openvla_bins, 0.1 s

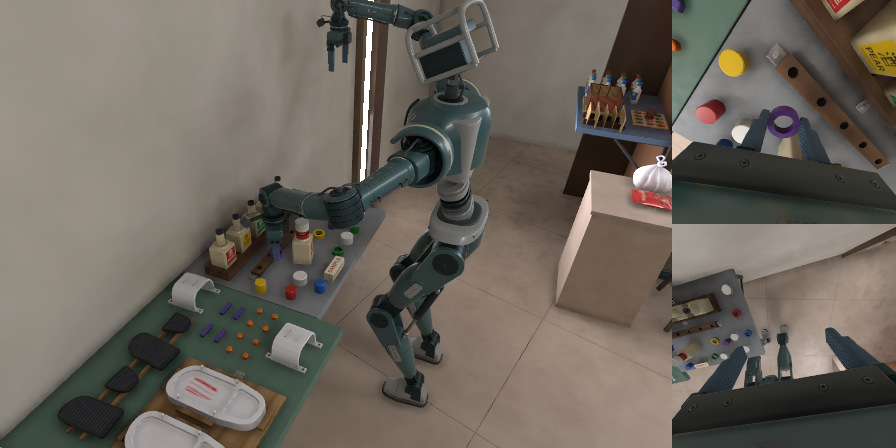R 9 -599 1738, -1 81 58, 42 -52 74, 110. L -185 87 1441, -2 81 59, -11 -58 80, 40. Base. Camera 985, 1 -81 -58

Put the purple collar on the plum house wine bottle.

128 128 128 128 128 128 255 123 108 136 128 128 128 82 128 128 128
